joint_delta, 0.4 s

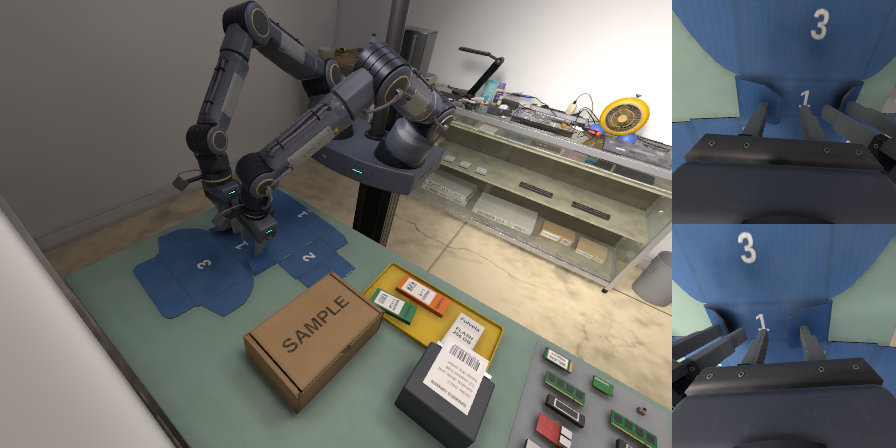R joints -9 63 -2 72 -8 45 20, 589 -64 862, 3 23 -97, -12 -97 -23, 46. L joints -11 68 -1 62 -8 53 9, 601 30 862, -3 -22 -98, -12 -97 22, 46. Torso joints 566. Base. Camera 959 497 1405, -66 -42 -63, -60 80 10

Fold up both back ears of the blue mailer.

R472391464668476457527500 L493382471679476441511500 B500500500
